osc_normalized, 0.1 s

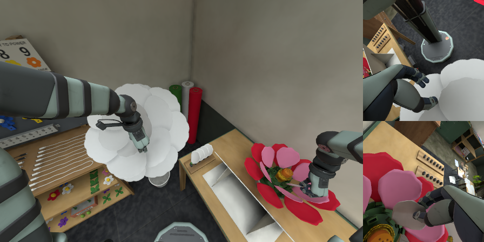R 322 -521 252, 27 3 -96, -96 -5 -27, 4, tips 13 31 105, 20 48 105, 7 47 106, -8 37 47. L 421 193 398, 39 32 -86, 62 60 51, 31, tips 13 -18 104, 20 -61 106, 5 -61 105, -8 -34 55. Base. Camera 136 0 826, 71 3 -71, 3 -100 0

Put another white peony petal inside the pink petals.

[-0.013, -0.002, 0.032, 0.000, 0.000, 0.000, 0.44, 0.000, -0.020, 0.003, 0.000, 0.023, 0.003, -0.002, 0.018, 0.002, 0.000, -0.004, 0.010, 0.000, 0.000, 0.000, 0.000, 0.000, 0.000, 0.23, 0.000, 0.000, 0.000, 0.000, 0.000, 0.000, 0.000, 0.000, 0.000, 0.000, 0.000, 0.000, 0.000, 0.000, 0.000]
